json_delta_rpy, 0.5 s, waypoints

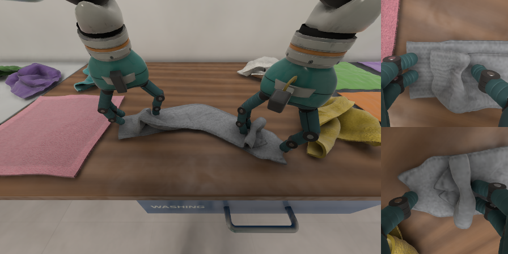R 377 -155 825, -1 0 -100, 66 75 0, 64, tips 0 -41 146, 12 40 147, -12 40 147. L 442 127 830, 21 6 -98, 26 -96 0, 64, tips 0 41 146, 12 -40 147, -12 -40 147. Base. Head 0 45. Camera 189 0 1035, 71 0 -71, 0 -100 0

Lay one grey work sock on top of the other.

{"right": {"position": {"x": -1.5, "y": -1.5, "z": 50.0}, "thumb": {"thumb_x": 0.0, "thumb_y": 0.1, "thumb_z": 0.1}, "index": {"index_x": 0.0, "index_y": 0.8, "index_z": -0.4}, "middle": {"middle_x": 0.0, "middle_y": -0.1, "middle_z": 0.1}}, "left": {"position": {"x": -1.5, "y": 12.0, "z": 59.4}, "thumb": {"thumb_x": 0.0, "thumb_y": 0.2, "thumb_z": 0.1}, "index": {"index_x": 0.0, "index_y": -0.2, "index_z": 0.1}, "middle": {"middle_x": 0.0, "middle_y": 0.0, "middle_z": 0.2}}, "base": {"forward": 0.0, "left": -0.1, "turn_left": 0.0}}
